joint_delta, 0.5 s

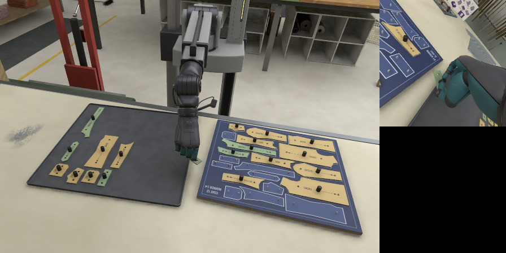R joints -2 86 80 6 -50 -12, 713 48 56, -1 -2 -100, 98 19 -1, 0, tips 18 36 104, 19 59 104, 6 32 73, -8 29 66, -17 31 59. Torso joints 599. Base. Camera 1341 106 685, -78 -8 -62, -14 99 4

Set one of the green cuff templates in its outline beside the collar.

R434496490634456274501t500502498i501496498m500500500r500500498l500500501 B500500500
